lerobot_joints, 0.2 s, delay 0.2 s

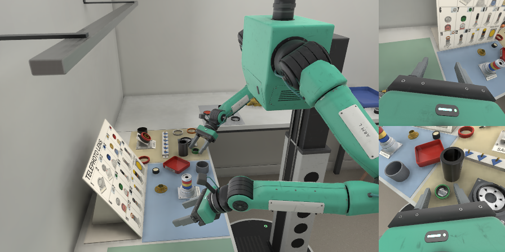R joints -33 39 -20 118 -153 21 -10, 334 -209 21, 62 48 -62, 61 -79 0, 60. L joints -34 48 8 122 -125 30 -14, 445 375 149, 74 -35 -58, -42 -91 0, 70. Torso joints 816. Base. Camera 482 1045 776, -8 -89 -44, -100 10 -1
{"right_j1.pos": -33.3, "right_j2.pos": 39.2, "right_j3.pos": -19.9, "right_j4.pos": 118.3, "right_j5.pos": -152.9, "right_j6.pos": 20.6, "right_j7.pos": -10.2, "right_grip.pos": 54, "left_j1.pos": -33.8, "left_j2.pos": 47.6, "left_j3.pos": 8.1, "left_j4.pos": 121.8, "left_j5.pos": -124.8, "left_j6.pos": 30.2, "left_j7.pos": -13.9, "left_grip.pos": 63, "t1.pos": 816.4, "forward.pos": 0.0, "left.pos": 0.0, "turn_left.pos": 0.0}

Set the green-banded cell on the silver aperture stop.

{"right_j1.pos": -33.2, "right_j2.pos": 38.8, "right_j3.pos": -19.8, "right_j4.pos": 118.1, "right_j5.pos": -152.5, "right_j6.pos": 20.7, "right_j7.pos": -10.8, "right_grip.pos": 26, "left_j1.pos": -33.8, "left_j2.pos": 47.6, "left_j3.pos": 8.1, "left_j4.pos": 121.9, "left_j5.pos": -124.8, "left_j6.pos": 30.2, "left_j7.pos": -13.9, "left_grip.pos": 63, "t1.pos": 815.9, "forward.pos": 0.1, "left.pos": -0.1, "turn_left.pos": 0.0}
